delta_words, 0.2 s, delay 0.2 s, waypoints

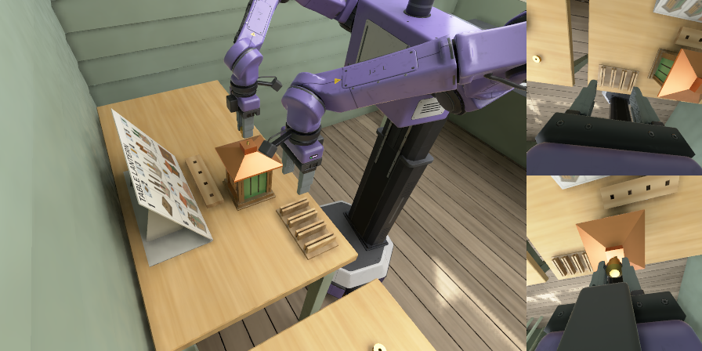R -40 538 702, 0 100 0, -44 0 90, 28. L 86 504 480, 0 100 0, -43 0 90, 60. Base. Camera 806, 2 72 69, 100 -2 0

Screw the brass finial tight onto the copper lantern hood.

R right 4 down 6 away 3 tipaway 0 close 28 L right 0 ccw 1 B499500501
